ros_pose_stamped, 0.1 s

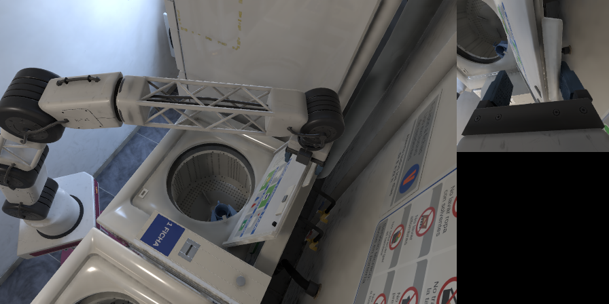R 951 -322 1321, 3 -4 -100, 71 -71 5, 75. Camera 645 -640 2007, 14 50 -85, 96 -27 0
pose: {position: {x: 0.9506, y: -0.3223, z: 1.3205}, orientation: {x: 0.923, y: 0.383, z: 0.009, w: 0.023}}
gripper: {position: 0.0750}

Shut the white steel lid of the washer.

pose: {position: {x: 0.9139, y: -0.2859, z: 1.3305}, orientation: {x: 0.923, y: 0.383, z: 0.013, w: 0.032}}
gripper: {position: 0.0470}
